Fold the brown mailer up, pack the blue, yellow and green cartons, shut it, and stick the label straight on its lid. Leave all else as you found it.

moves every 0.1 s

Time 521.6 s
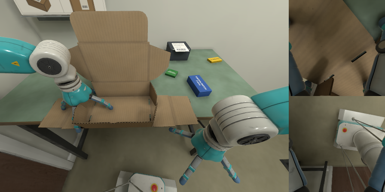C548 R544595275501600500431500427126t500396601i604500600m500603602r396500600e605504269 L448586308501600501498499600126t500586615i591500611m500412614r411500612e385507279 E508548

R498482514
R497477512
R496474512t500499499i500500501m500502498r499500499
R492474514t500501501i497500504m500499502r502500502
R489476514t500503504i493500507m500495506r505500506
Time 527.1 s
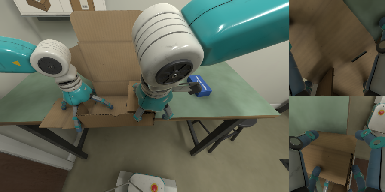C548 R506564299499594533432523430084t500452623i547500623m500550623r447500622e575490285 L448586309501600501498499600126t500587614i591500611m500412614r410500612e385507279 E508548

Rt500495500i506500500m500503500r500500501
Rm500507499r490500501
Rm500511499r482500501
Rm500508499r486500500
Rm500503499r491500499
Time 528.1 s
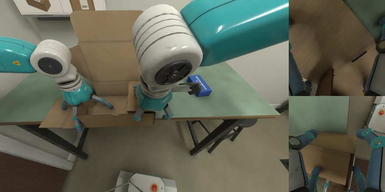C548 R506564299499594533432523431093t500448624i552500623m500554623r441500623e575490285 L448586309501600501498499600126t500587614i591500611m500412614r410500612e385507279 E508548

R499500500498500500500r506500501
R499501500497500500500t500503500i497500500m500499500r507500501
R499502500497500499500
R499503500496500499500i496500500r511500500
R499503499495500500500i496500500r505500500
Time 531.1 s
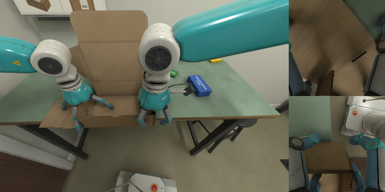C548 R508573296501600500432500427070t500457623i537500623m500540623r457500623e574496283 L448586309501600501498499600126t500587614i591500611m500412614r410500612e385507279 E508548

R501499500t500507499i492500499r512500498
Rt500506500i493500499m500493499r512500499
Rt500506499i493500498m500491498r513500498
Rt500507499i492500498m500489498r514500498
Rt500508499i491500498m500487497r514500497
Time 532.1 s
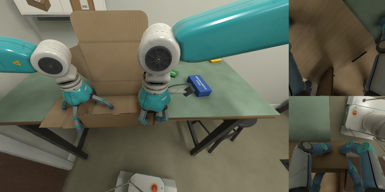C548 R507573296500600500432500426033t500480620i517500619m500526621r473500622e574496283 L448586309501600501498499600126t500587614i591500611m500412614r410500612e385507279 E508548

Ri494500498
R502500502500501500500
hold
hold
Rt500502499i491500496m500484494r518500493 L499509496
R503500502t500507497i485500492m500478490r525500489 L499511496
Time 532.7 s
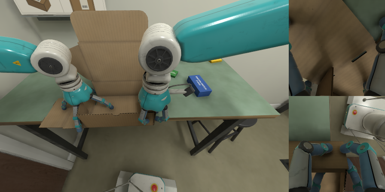C548 R507573296500600500432500426032t500481619i517500620m500526622r473500622e575496283 L448586309501600501498499600126t500587614i591500611m500412614r410500612e385507279 E508548

Rt500508497i484500491m500477489r526500488 L499512496
R503501503t500507497i483500490m500476488r527500487 L499513496
Rt500506497i482500489m500476487r529500485
Rt500506496i481500488m500475486r530500484
Rt500507496i480500488m500474486
R503502504
Rt500506497
hold
Rt500507496i481500488r530500485
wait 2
R504505505
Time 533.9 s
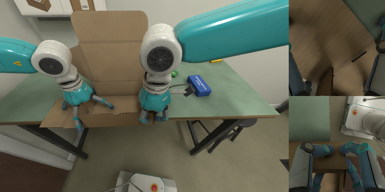C548 R508573296499600500433499426027t500484618i515500619m500524621r473500622e575496284 L448586309501600502498498600126t500587614i591500611m500412614r410500612e385507280 E508548

R504507504
R504510504
R503513504
R504515504i481500489m500475487r529500485
R504517504
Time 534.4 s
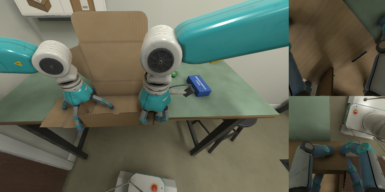C548 R507574296498600500434499425026t500484618i516500618m500524621r473500621e575496284 L448586309501600502498498600126t500587614i591500611m500412614r410500612e385507280 E508548

hold
Rr529500486
Rt500506497
hold
Rt500508496i479500487m500473485r532500484
Rt500510495i477500486m500471483r533500482
R503515504r534500482
R503514504
R503513504
R503512504i477500485
R503511504m500470482
hold
R503510504
R503509504
R503508504
R503507504
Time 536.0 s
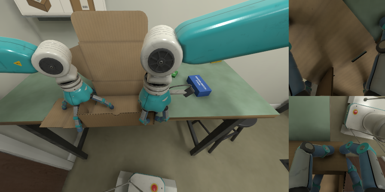C548 R508574296498600500434499425025t500485617i515500618m500524621r473500621e575496284 L448586309501600502498498600126t500587614i591500611m500412614r410500612e385507280 E508548

Rt500509495i478500486m500472483r533500482
R503506504t500507496i480500487m500474485r531500484
R502505504t500504498i483500491m500478489r527500488
R502504504t500500501i489500495m500483493r521500492
R502503503t500499501i492500496m500486494r519500494
Rt500496502i496500499m500490497r514500496
R502502503t500491503i507500502m500499500r505500500
R502503503t500488504i514500504m500505502r498500501
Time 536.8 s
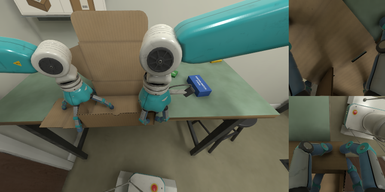C548 R508573296499600500433499426033t500478620i518500620m500525622r473500622e575496283 L448586309501600502498498600126t500587614i591500611m500412614r410500612e385507280 E508548

R502506503t500490503i515500504m500506501r497500501
R502509503t500494502i512500503m500506502r496500502
R501511502i505500501m500505501
R500511502r500500501
R500509501m500501500r502500500
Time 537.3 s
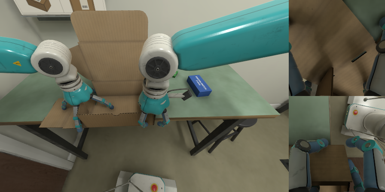C548 R507578296500600500432500427048t500470623i530500623m500532624r466500624e574498282 L448586309501600502498498600126t500587614i591500611m500412614r410500612e385507279 E508548

R501506501m500499500r503500500
Rm500498500r504500500
Rr505500499
Rr506500499
Ri499500500r504500499
Rt500504499i493500498m500493498r509500498
Rt500509497i487500496m500486495r516500495
Rt500514495i481500493m500480492r522500492
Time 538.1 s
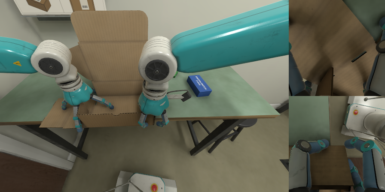C548 R507579296500600500432500427042t500473622i525500622m500529623r466500623e573499282 L448586309501600502498498600126t500587614i591500611m500412614r410500612e385507279 E508548

Ri484500494m500480492r523500492
Rt500511495i484500492m500476489r528500489
Rt500508497
Rt500514492i477500486m500469482r535500481
R503500503i477500485m500469481
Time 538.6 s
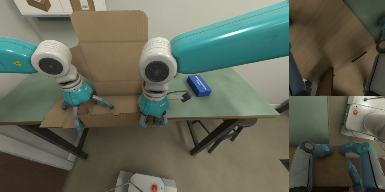C548 R507579296500600500432500426029t500482619i517500619m500524622r473500622e573499282 L448586309501600502498498600126t500587614i591500611m500412614r410500612e385507280 E508548

Rt500513492i477500485m500469481r530500483
Rt500508496i482500488m500474484r516500492
Rm501477486r513500495
Rm501477485
Rt500507496i483500488m502477485
Rm502477485
R499499504m502477485
Rm503477485
Rm503477485
Ri483500487m503477484
Rt501507496m504477485r512500494
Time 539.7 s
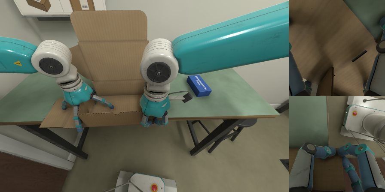C548 R508579296500600499433500426015t500488617i511500617m500517619r486500618e574499282 L448586309501600502497498600126t500587614i592500611m500412614r410500611e385507280 E508548

R500498504t501507496i482500487m504477484
R500498504500501501500t501507495m504476484
R501498504500501503500t501507495i482500486m504477484
R502498504500502505500t501506496m505477484
R502498504500502507500t501505496m505478484
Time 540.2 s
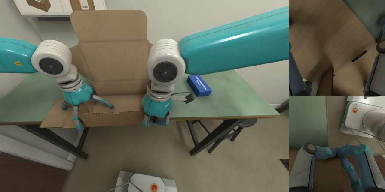C548 R509579295494600499433495426011t500490615i509500617m500515619r484500618e577500281 L448586309501600502497498600126t500587614i592500611m500412614r410500611e385507279 E508548

R502498505500501507500t501505497m505478484
R502497505500501506500t501504498m505479485r515500492
R502497504501501504500t501503499m505480486
Rt501502499m505482487
Rt501502499m505482487
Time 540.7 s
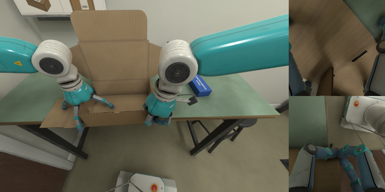C548 R509579295487599499433490426007t500491615i508500615m500512617r483500619e582501280 L448586309501600502497498600126t500587614i592500611m500412614r409500611e386507279 E508548

Rt501502499m505483488
Rt501502499m505483488
R500498504500501498500t501502499m505483488
R499499504500501494500t501502499i485499488m505483488r516499491
R498499504501501491500t501502499i485499488m505483488r516499491
R497500504501501490500t501502498i485499488m505483488r516499491
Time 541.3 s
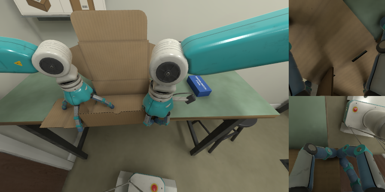C548 R509579295494600499433495426007t500491615i508500615m500512617r483500619e578500281 L448586309501600502497498600126t500587614i592500611m500412614r409500611e385507280 E508548

R497501504501501490500t501503498i485499488m505484489r516499491
R497502504501501490500t501503498i485499488m506485490r516499491
R497503505501501491500t501504498i484499488m506485490r516499491e480496502
R497503505501501493500t501505498i485499488m506487492r515498492
R498502506501500495500t501506497i485498489m506489493r514498492
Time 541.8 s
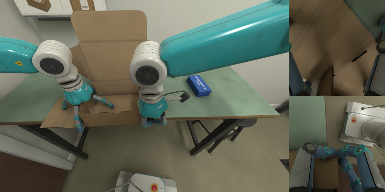C548 R509580295511599500432507427007t500488616i507500614m500509615r485500618e568498283 L448586309501600502496498600126t500588614i592500611m500412614r409500611e386507280 E508548

Rt501507496i486498489m506490494r514498492
Rt501507495i486498489m506491494r514498492
Rt501507495i486498489m506491495r514497492
Rt501507495i486497489m506491495r514497492
R499502505498501500500t501508496i485497489m506492496r514497493
R500502505494501502500t501508496i485497489m507492496r513497493
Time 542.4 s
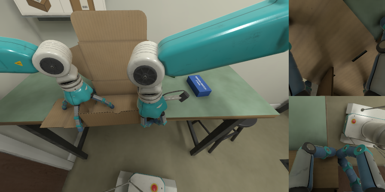C548 R509580295512599499432507427007t500488616i507500614m500509615r484500618e567498283 L448586309501600502496498600126t500588614i592500611m500412614r409500611e385507280 E508548

R500502505490501503500t501508496i485497489m507493496r513496493
R501502504487501504500t501508495i485497489m507493496r514496492
R501503504488501504500t501508495i485496488m507493496r514496492
R501504504492501502500t501508495i485496488m507494496r514496492
R501505503496501500500t501507496i484496488m507494497r514495493
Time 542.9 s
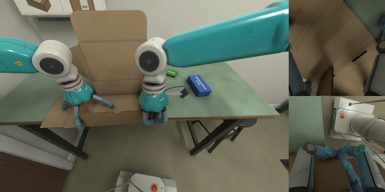C548 R509580295505598480432489428005t500490615i507500615m500509615r484500618e569501282 L448586309501600502496498600126t500588614i592500611m500412614r409500611e385507280 E508548

R501507503498500499500t501507496i484496488m507494497r514495493
R501509503t501507496i484496487m507494497r513495493
R501509503499500499500t500505498i489500493m500488492r519500489
R501510503
hold
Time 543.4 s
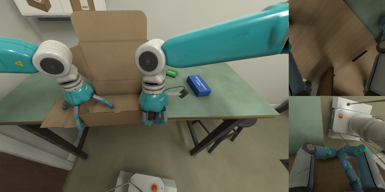C548 R509581295505598478432487428004t500489615i507500614m500507614r485500617e568501281 L448586310501600502496498600126t500588614i592500611m500412614r409500611e386507280 E508548

hold
R501508504499501499500
R501509504498501499500
R502510504498500499500
R502511504497500499500
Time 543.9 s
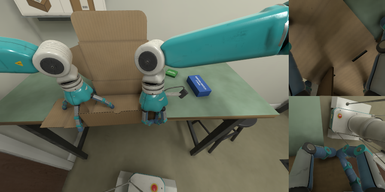C548 R509581295505597477432486428005t500489615i507500614m500507614r485500617e567502281 L448586310501600502496498600126t500588614i592500611m500412614r409500611e386507280 E508548

R502512504497500499500
R502513504497501499500
R502514504497501499500
hold
hold
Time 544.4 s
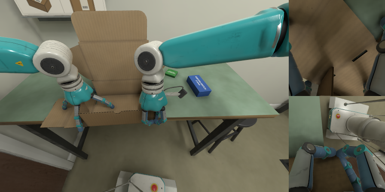C548 R509582295506597475432485429005t500489615i507500614m500507614r487500616e566502281 L448586310501600502497498600126t500588613i592500611m500412614r409500611e386507280 E508548

hold
R502513504t500503499i494500496m500493496r512500494
R502514503t500500501i497500498m500496498r509500496
R502514503497500498500t500499502i499500500m500499500r506500498
R503514503497500497500t500498502i500500501m500500501r504500500
R505512503498500496500t500499501i500500501m500500501r502500501
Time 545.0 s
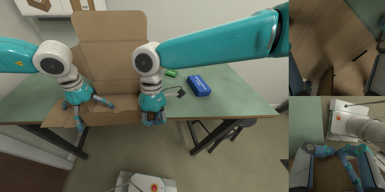C548 R509582295508596475432487428009t500486617i509500615m500509616r488500615e564502281 L448586310501600502497498600126t500588613i592500611m500412614r409500611e386507280 E508548

R506512502498500494500t500499500m500501500r501500501
R506512502497500493500t500499500i501500500r500500501
R507512502497500493500r500500502
R507512503498499492500i501500500m500501500r500500502
R507512503498499492500t500499501
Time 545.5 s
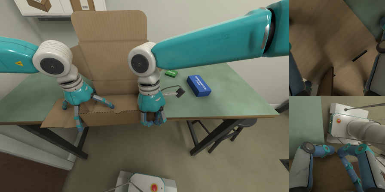C548 R509582295512596475431490428012t500485618i510500616m500510616r487500615e561502281 L448586310501600502497498600126t500588613i592500611m500412614r409500611e386507280 E508548

Rm500500501
R507512502497500494500
Rr499500502
hold
R500500502500500500500 L500500502500500500500
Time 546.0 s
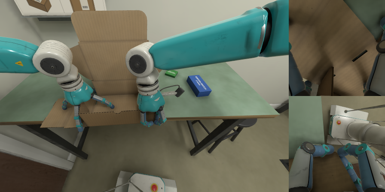C548 R509582295515596476432492428013t500484619i511500616m500511617r487500615e561502281 L448586310501600502497498600126t500588613i592500611m500412614r409500611e386507280 E508548

hold
Rt500506499i495500499m500494498r507500500
Ri494500499
Rm500494498r507500499
Rt500506498i493500498m500494498r508500498
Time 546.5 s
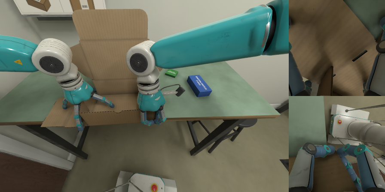C548 R509582295514596476431492428010t500486619i509500617m500509617r488500617e562501280 L448585310501600502496498600126t500587614i590500612m500412614r410500612e386507280 E508548

L499503498499501500500
R501505499498500498500m500494497 L499505497499502500500
R503507498497500496500t500506497r508500497 L498508495498503500500
R504510498497500496500i494500496r507500497 L498511493497503500500
R505512498497500496500i494500497 L498513493497504501500
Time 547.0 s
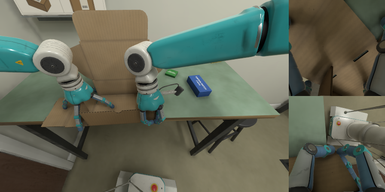C548 R509582296516595475431493428009t500486620i509500618m500509618r489500617e559502280 L448586310500600502497498600126t500588613i590500611m500412614r409500611e386507280 E508548

R506512498497500496500r507500498 L498513493
hold
Rr507500499
hold
Rt500508496i491500495m500491495r510500497
Rt500516490i481500486m500481486r520500488
Rt500517489i480500484m500480485r521500487
Rm500480485r522500487
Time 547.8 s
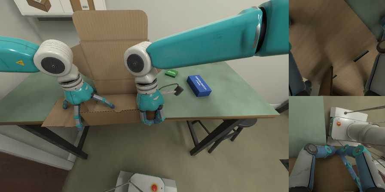C548 R509582296517595475431494428006t500488619i507500617m500508617r488500616e559502280 L448586310500600502498498600126t500588613i590500611m500412614r408500611e386507280 E508548

R505511498i481500485
hold
Rt500515490i482500486m500482486r521500488
R504510498t500514491i483500487m500483487r519500489
Rt500511493i487500491m500486491r516500492
Rt500508496i491500495m500491495r511500496
Rt500505498i495500497m500495497r507500498
R503509499t500502499i498500499m500498499r503500500
R503508499497500498500t500500499i500500499m500500499r499500500
R502505500499500500500t500499499i501500499m500501499r498500500
